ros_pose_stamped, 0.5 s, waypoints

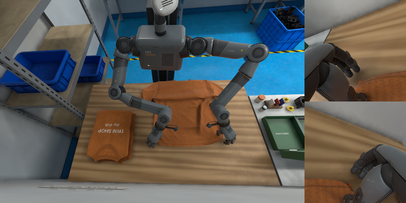R 569 6 28, 3 -2 -100, 83 -56 3, 43, tips 17 17 124, 26 77 124, 6 77 125, -15 77 121. L 507 429 26, 0 1 -100, -70 -71 -1, 43, tips 16 -17 123, 26 -77 125, 6 -77 125, -15 -77 121. Base. Camera 769 75 957, -47 -12 -87, -11 99 -8
right_pose: {position: {x: 0.5693, y: 0.0059, z: 0.0277}, orientation: {x: 0.884, y: 0.468, z: 0.008, w: 0.015}}
right_gripper: {position: 0.0432}
right_thumb: {thumb_x: 0.0167, thumb_y: 0.0170, thumb_z: 0.1237}
right_index: {index_x: 0.0262, index_y: 0.0766, index_z: 0.1244}
right_middle: {middle_x: 0.0056, middle_y: 0.0768, middle_z: 0.1246}
right_ring: {ring_x: -0.0153, ring_y: 0.0768, ring_z: 0.1211}
left_pose: {position: {x: 0.5071, y: 0.4295, z: 0.0263}, orientation: {x: -0.925, y: 0.380, z: -0.001, w: 0.004}}
left_gripper: {position: 0.0431}
left_thumb: {thumb_x: 0.0163, thumb_y: -0.0171, thumb_z: 0.1234}
left_index: {index_x: 0.0262, index_y: -0.0766, index_z: 0.1247}
left_middle: {middle_x: 0.0056, middle_y: -0.0769, middle_z: 0.1247}
left_ring: {ring_x: -0.0153, ring_y: -0.0768, ring_z: 0.1213}
base: {forward: 0.0000, left: 0.0000, turn_left: 0.000}

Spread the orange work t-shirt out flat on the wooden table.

right_pose: {position: {x: 0.5701, y: 0.0059, z: 0.0199}, orientation: {x: 0.886, y: 0.464, z: 0.003, w: 0.017}}
right_thumb: {thumb_x: 0.0168, thumb_y: 0.0170, thumb_z: 0.1237}
right_index: {index_x: 0.0261, index_y: 0.0764, index_z: 0.1244}
right_middle: {middle_x: 0.0056, middle_y: 0.0764, middle_z: 0.1246}
right_ring: {ring_x: -0.0151, ring_y: 0.0762, ring_z: 0.1211}
left_pose: {position: {x: 0.5066, y: 0.4296, z: 0.0182}, orientation: {x: -0.925, y: 0.379, z: -0.001, w: 0.004}}
left_gripper: {position: 0.0435}
left_thumb: {thumb_x: 0.0165, thumb_y: -0.0173, thumb_z: 0.1234}
left_index: {index_x: 0.0261, index_y: -0.0759, index_z: 0.1247}
left_middle: {middle_x: 0.0056, middle_y: -0.0768, middle_z: 0.1247}
left_ring: {ring_x: -0.0151, ring_y: -0.0762, ring_z: 0.1213}
base: {forward: 0.0001, left: 0.0000, turn_left: 0.000}
